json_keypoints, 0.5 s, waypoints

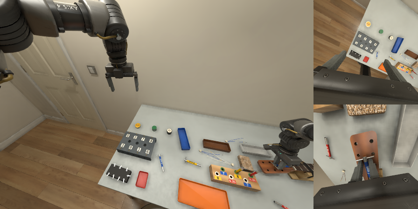R 355 -727 82, -25 -14 -96, 97 -11 -23, 18. L 586 148 477, 0 0 -100, 0 -100 0, 110. Base. Camera 134 -2 759, 76 -2 -65, -2 -100 0
{"right": {"points": [384.5, -709.7, 196.9, 336.6, -724.4, 86.2, 373.2, -728.7, 77.5]}, "left": {"points": [586.1, 148.3, 597.2, 586.0, 83.3, 477.2, 586.1, 213.3, 477.2]}, "base": [0.0, 0.0, 0.000]}

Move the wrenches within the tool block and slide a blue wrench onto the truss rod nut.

{"right": {"points": [389.3, -701.3, 215.7, 343.2, -714.6, 104.1, 379.9, -719.2, 95.9]}, "left": {"points": [586.5, 147.9, 597.0, 586.4, 82.9, 477.1, 586.4, 212.9, 477.0]}}
